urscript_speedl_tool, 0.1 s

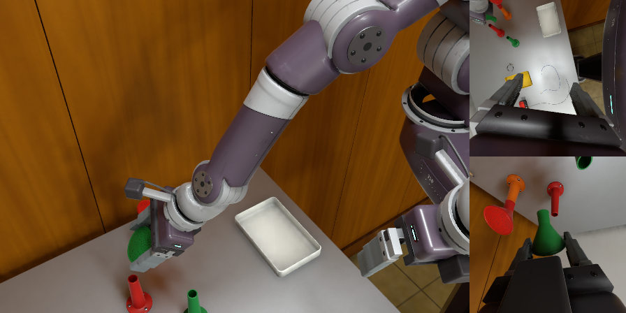R -161 697 494, -63 78 6, 12 18 -98, 63. L 205 498 332, -16 94 31, 98 11 15, 94. Camera 872, 0 70 71, 100 0 0

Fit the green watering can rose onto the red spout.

speedl(in_tool([-0.080, 0.029, 0.076, 0.24, -0.21, 1.02]), a=5) # right
rq_move(109) # right
speedl(in_tool([0.000, 0.000, 0.000, 0.00, 0.00, 0.00]), a=5) # left
rq_move(0) # left
